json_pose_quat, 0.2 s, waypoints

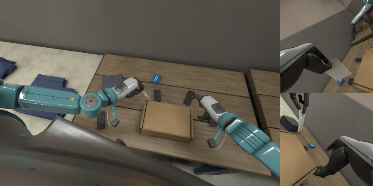R 430 -91 181, 33 27 -91, 69 58 42, 50, tips 15 2 124, 15 91 125, 6 44 74. L 395 153 224, 58 -27 -77, -68 36 -64, 0, tips 16 -42 123, 18 -52 125, 6 -45 63. Base. Head 23 57. Camera 87 27 711, 50 21 -84, 39 -92 0
{"right": {"position": [0.430, -0.091, 0.181], "rotation": [0.092, 0.413, 0.884, 0.197], "gripper": 0.050, "thumb": [0.015, 0.002, 0.124], "index": [0.015, 0.091, 0.125], "middle": [0.006, 0.044, 0.074]}, "left": {"position": [0.395, 0.153, 0.224], "rotation": [0.189, -0.490, 0.802, -0.284], "gripper": 0.000, "thumb": [0.016, -0.042, 0.123], "index": [0.018, -0.052, 0.125], "middle": [0.006, -0.045, 0.063]}, "base": [0.000, 0.000, 0.000], "head": [0.399, 0.998]}

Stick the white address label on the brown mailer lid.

{"right": {"index": [0.014, 0.092, 0.125], "middle": [0.006, 0.044, 0.075]}, "left": {"position": [0.394, 0.124, 0.228], "rotation": [0.140, -0.431, 0.840, -0.299], "thumb": [0.019, -0.051, 0.120], "index": [0.018, -0.040, 0.120]}}
